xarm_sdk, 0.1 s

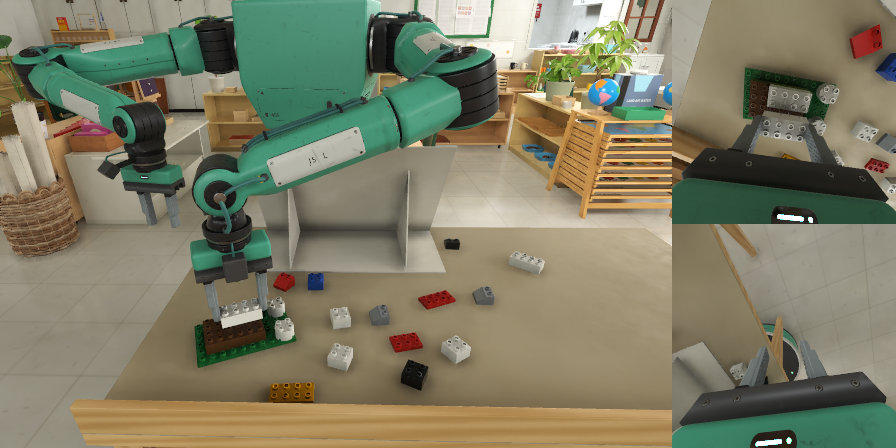R 451 -220 847, -1 0 -100, 4 -100 0, 46. L 641 55 815, 0 0 -100, -58 81 0, 62. Base. Camera 1081 336 1211, -86 -23 -45, -25 97 -1
right.set_servo_cartesian([450.7, -219.8, 847.5, 180.0, 0.3, 2.2])
right.set_gripper_position(359)
left.set_servo_cartesian([641.4, 55.4, 814.8, -179.8, 0.2, -144.4])
left.set_gripper_position(483)
base.move(0.0, 0.0, 0.0)

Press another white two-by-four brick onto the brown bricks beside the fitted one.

right.set_servo_cartesian([450.7, -219.8, 847.4, 180.0, 0.3, 2.2])
left.set_servo_cartesian([641.0, 56.1, 814.6, -179.8, 0.2, -144.4])
left.set_gripper_position(382)
base.move(0.0, -0.1, 0.0)
